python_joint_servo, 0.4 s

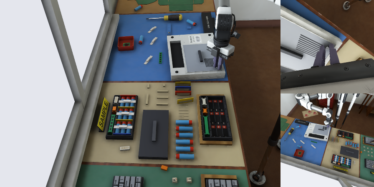R joints 9 91 -95 134 -93 85 37, 424 294 814, 1 1 -100, -100 3 -1, 13. Torso joints 584. Base. Camera -135 1232 1679, 56 -46 -69, -69 -72 -8
arm.servo_j([0.155, 1.594, -1.667, 2.341, -1.631, 1.484, 0.648])
arm.gripper.move(0.013)
torso.move(0.584)
base.move(0.000, 0.000, 0.000)

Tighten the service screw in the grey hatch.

arm.servo_j([0.153, 1.603, -1.692, 2.338, -1.641, 1.457, -0.380])
torso.move(0.591)
